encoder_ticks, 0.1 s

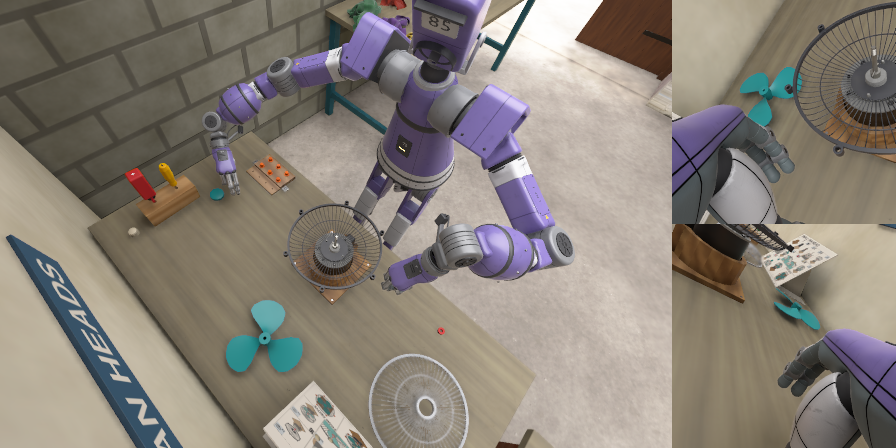R joints 48 58 -52 47 136 -66 -105, 442 -409 70, 14 23 -96, 45 85 26, 70, tips 15 4 124, 23 89 126, 6 90 125, -10 40 66. L joints 46 65 -22 120 77 -91 6, 379 277 285, -22 14 -97, -80 54 26, 46, tips 15 -16 124, 24 -77 126, 6 -77 126, -10 -40 66. Torso joints 523. Base. Camera 745 309 1040, -41 -30 -86, -70 71 8
2591,2707,1453,2582,3591,1292,848,70,15,4,124,23,89,126,6,90,125,-10,40,66,2568,2783,1796,3415,2919,1016,2118,46,15,-16,124,24,-77,126,6,-77,126,-10,-40,66,523,0,0,2048

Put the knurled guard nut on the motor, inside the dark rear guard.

2564,2746,1463,2576,3578,1342,899,70,15,4,124,23,89,126,6,90,125,-10,40,66,2569,2784,1797,3416,2919,1015,2118,46,15,-16,124,24,-77,126,6,-77,126,-10,-40,65,523,0,0,2048
